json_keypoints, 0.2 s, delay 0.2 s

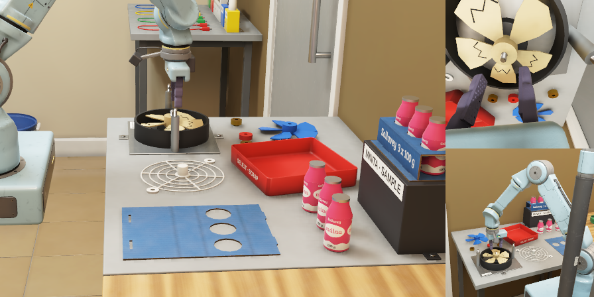R 456 273 95, 0 0 -100, -7 100 0, 44. Base. Camera 319 -1387 572, 14 93 -34, 99 -14 4
{"arm": {"points": [456.2, 272.5, 215.4, 458.4, 240.8, 95.4, 454.1, 304.6, 95.5]}, "base": [0.0, 0.0, 0.000]}

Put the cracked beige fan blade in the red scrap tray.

{"arm": {"points": [449.7, 274.6, 212.6, 449.1, 242.6, 92.6, 449.0, 306.5, 92.6]}, "base": [0.0, -0.1, 0.000]}
